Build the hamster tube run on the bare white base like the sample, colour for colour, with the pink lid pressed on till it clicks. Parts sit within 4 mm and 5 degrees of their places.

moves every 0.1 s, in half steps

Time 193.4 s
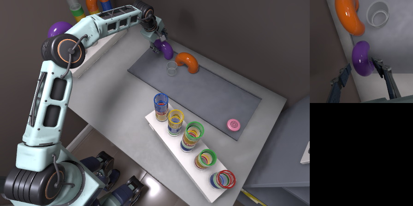C564 R494682430524592531444539427073e427595340

R506518507
R501508504500500500500
R500502500
hold
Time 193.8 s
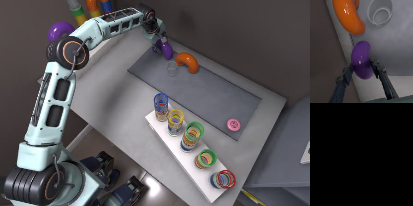C564 R494684431524592531444539427054e428597341

hold
R500500500500500500492
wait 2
R500468500
R501436498
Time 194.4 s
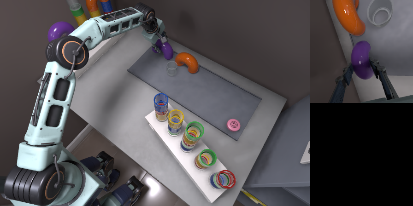C564 R494684431524592531444539427054e428596341

R506412484
R514414465
R522426441500502500500
R528444418498504501500
